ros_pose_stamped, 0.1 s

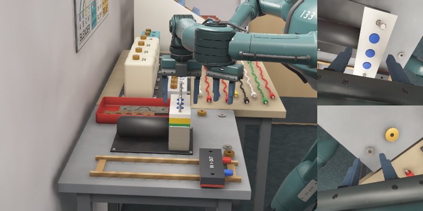R 288 -256 60, 0 0 -100, 86 -51 0, 40. L 428 -43 132, 0 0 -100, -100 0 0, 74. Base. Camera 432 1359 626, 4 -94 -35, -100 -5 1
right_pose: {position: {x: 0.2879, y: -0.2558, z: 0.0604}, orientation: {x: -0.869, y: -0.495, z: 0.000, w: 0.001}}
right_gripper: {position: 0.0403}
left_pose: {position: {x: 0.4279, y: -0.0435, z: 0.1322}, orientation: {x: -0.707, y: 0.708, z: -0.001, w: 0.001}}
left_gripper: {position: 0.0742}
base: {forward: 0.0000, left: 0.0000, turn_left: 0.000}

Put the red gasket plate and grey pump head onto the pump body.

right_pose: {position: {x: 0.2876, y: -0.2559, z: 0.0606}, orientation: {x: -0.869, y: -0.494, z: 0.000, w: 0.001}}
left_pose: {position: {x: 0.4249, y: -0.0354, z: 0.1722}, orientation: {x: -0.707, y: 0.707, z: -0.001, w: 0.000}}
base: {forward: 0.0001, left: 0.0000, turn_left: 0.000}
